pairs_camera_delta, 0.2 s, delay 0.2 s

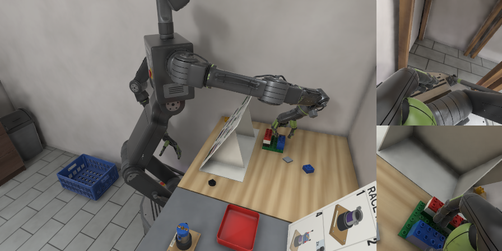R 450 44 1057, 4 86 51, -93 -16 34, 40, tips 15 19 125, 23 74 126, 6 74 125, -10 40 65, -21 39 59. L -118 194 1425, -12 94 -32, -99 -15 -8, 96, tips 15 12 123, 21 -106 124, 4 -106 125, -12 -107 122, -28 -104 102. Base. Camera 1464, -4 -85 -53

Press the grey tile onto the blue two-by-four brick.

R: position x=+0 y=-5 z=-3 rotation rx=+0.4 ry=-0.1 rz=+0.4 grip=-1 thumb thumb_x=+0 thumb_y=-1 thumb_z=+0 index index_x=+0 index_y=+1 index_z=+0 middle middle_x=+0 middle_y=-1 middle_z=+0 ring ring_x=+0 ring_y=+0 ring_z=+1 little little_x=+0 little_y=+0 little_z=+0 | L: position x=+0 y=+0 z=+0 rotation rx=+0.0 ry=+0.1 rz=-0.1 thumb thumb_x=+0 thumb_y=+0 thumb_z=+0 index index_x=+0 index_y=+0 index_z=+0 middle middle_x=+0 middle_y=+0 middle_z=+0 ring ring_x=+0 ring_y=+0 ring_z=+0 little little_x=+0 little_y=+0 little_z=+0
